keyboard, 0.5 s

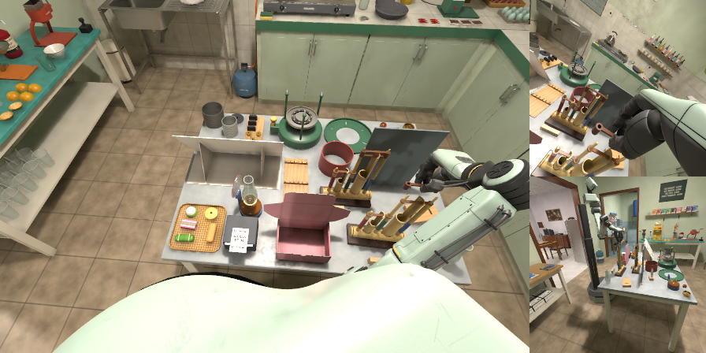R 437 591 389, 0 100 9, 19 -9 98, 3, tips 19 44 148, 31 65 151, 9 66 150, -13 52 67. Base. Head -39 55. Camera 974, 0 82 57, 100 0 0

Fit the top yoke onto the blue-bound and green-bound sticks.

> d17 f21 s3 x3
